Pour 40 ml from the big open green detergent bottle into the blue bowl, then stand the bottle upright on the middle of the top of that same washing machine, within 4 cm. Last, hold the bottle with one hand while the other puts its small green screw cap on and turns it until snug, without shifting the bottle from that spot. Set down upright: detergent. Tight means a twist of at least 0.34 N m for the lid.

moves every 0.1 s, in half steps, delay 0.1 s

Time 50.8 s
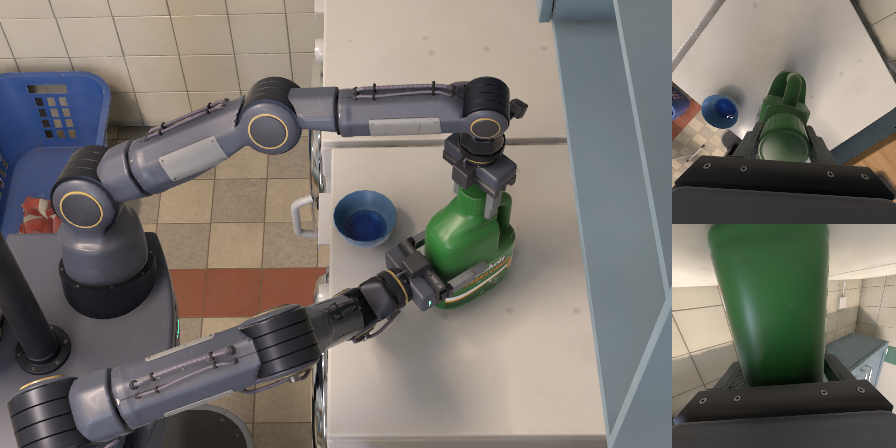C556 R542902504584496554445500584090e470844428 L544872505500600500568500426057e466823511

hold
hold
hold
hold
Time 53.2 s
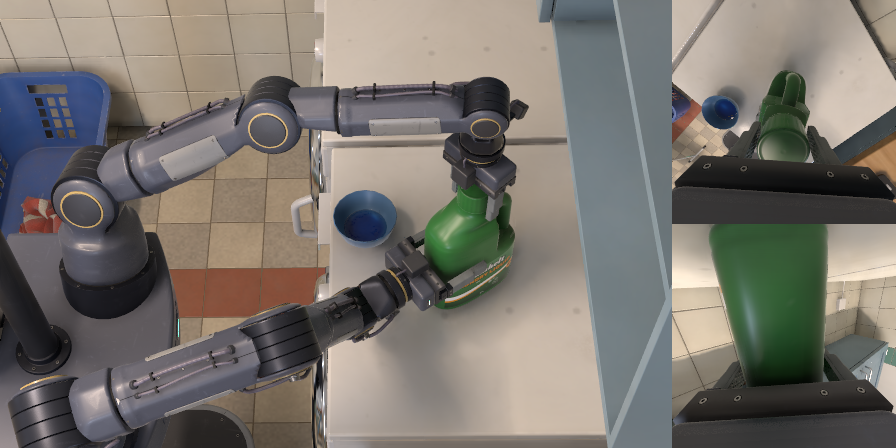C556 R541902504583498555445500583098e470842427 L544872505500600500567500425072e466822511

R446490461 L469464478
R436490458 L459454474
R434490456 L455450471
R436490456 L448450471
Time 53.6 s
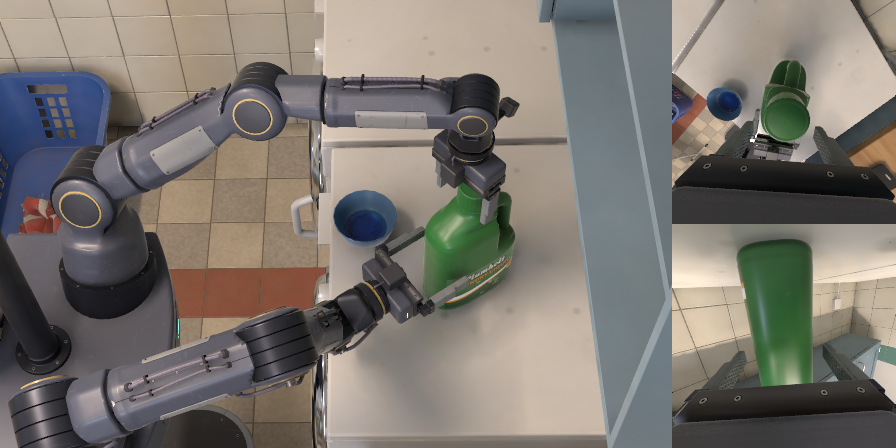C556 R531900497583498556444500583110e469836422 L538865501500600500566500425086e460813512

R441492458 L449454475
R454492469 L459464480
R470496481 L473476487
R487498489 L486488494
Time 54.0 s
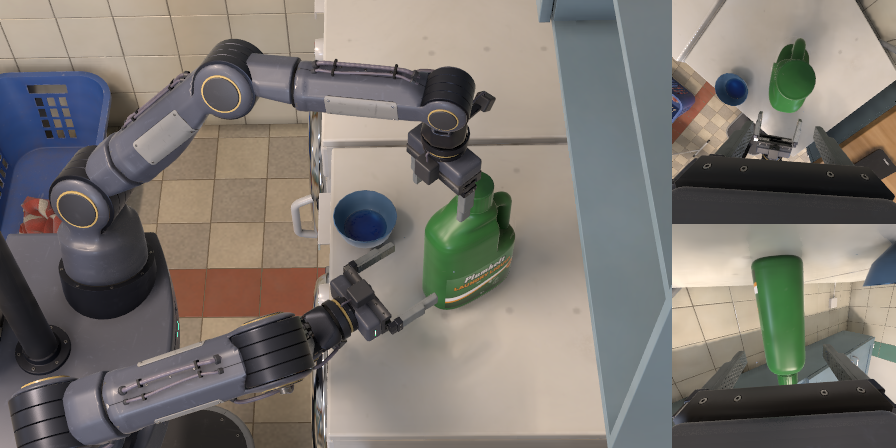C556 R518899489583498556444500583110e468831418 L528855496500600500566500425086e452803513

hold
hold
hold
hold
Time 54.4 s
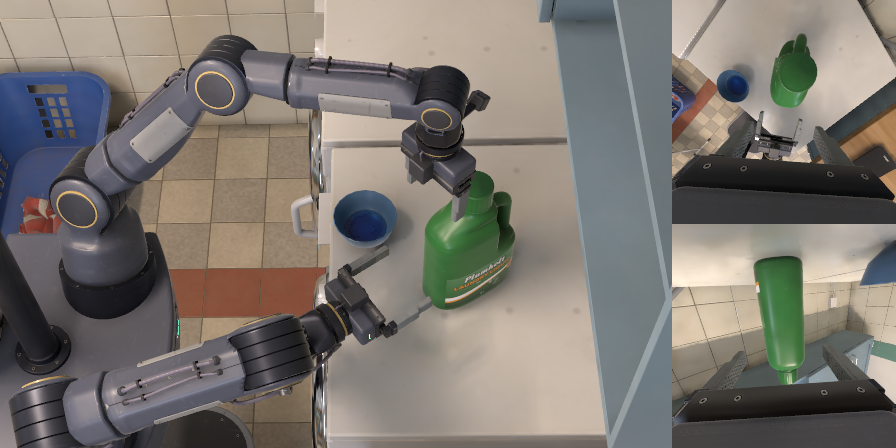C556 R517898487583498556444500583110e468831417 L527854495500600500566500425086e451802513

hold
R498502501
hold
R498500501
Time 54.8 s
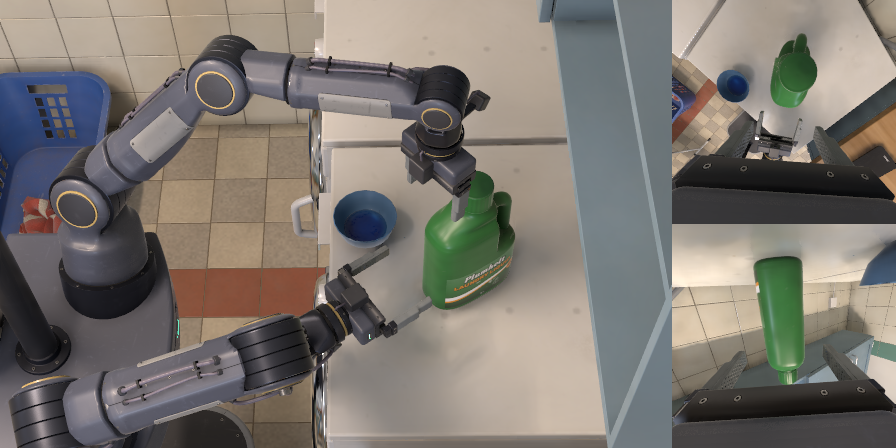C556 R517899487583498556444500583110e468831417 L527854495500600500566500425086e451802513

hold
hold
hold
hold
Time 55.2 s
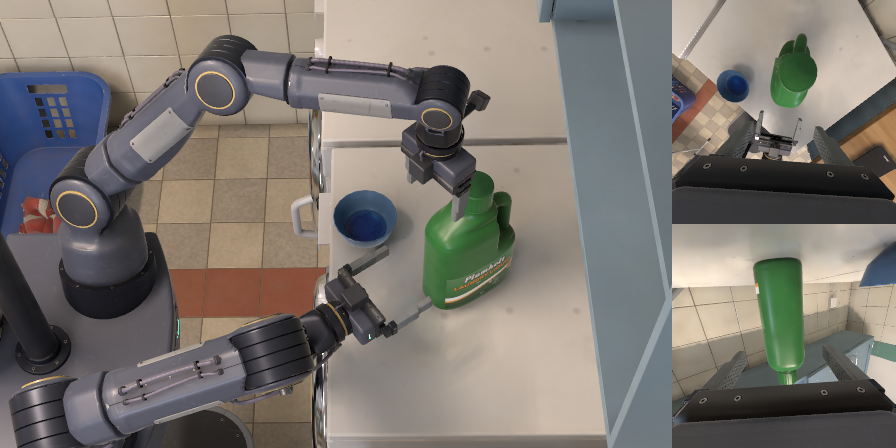C556 R517899488583498556444500583110e468831417 L527854495500600500566500425086e451802513

hold
hold
hold
hold
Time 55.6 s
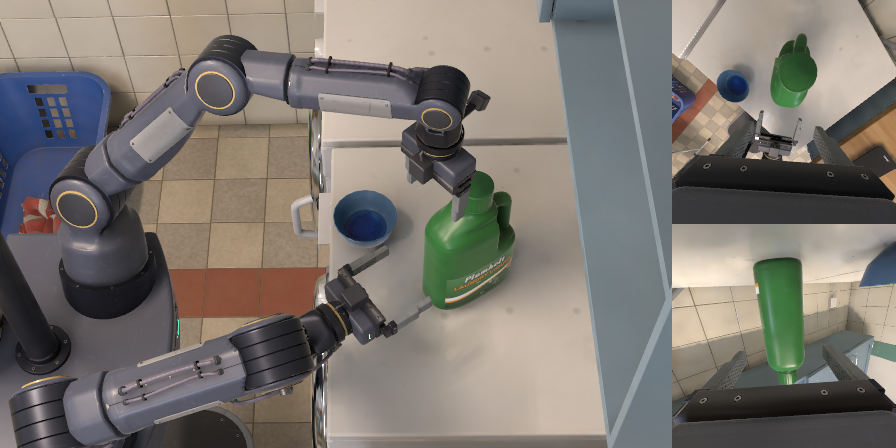C556 R517899488583498556444500583110e468831417 L527854495500600500566500425086e451802513

hold
hold
hold
hold
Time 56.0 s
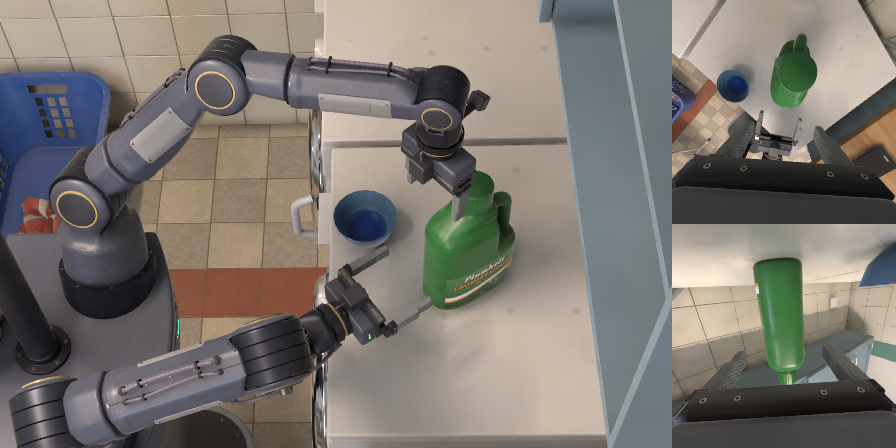C556 R517899488583498556444500583110e468831417 L527854495500600500566500425086e451802513

hold
hold
hold
hold
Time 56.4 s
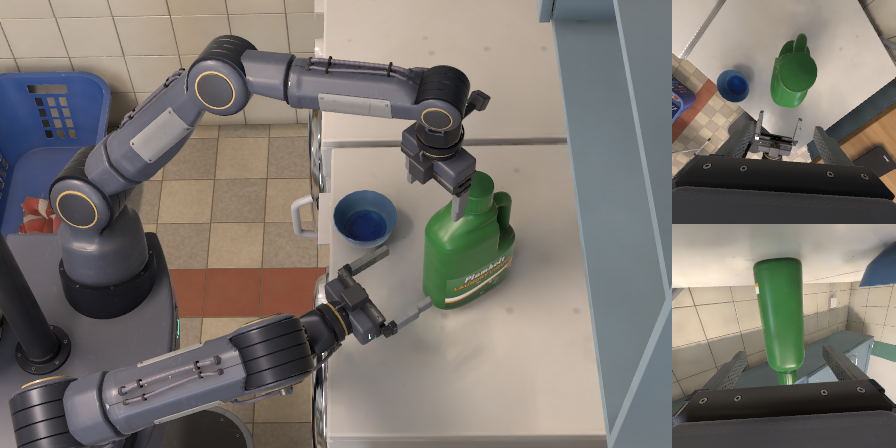C556 R517899488583498556444500583110e468831417 L527854495500600500566500425086e451802513

done
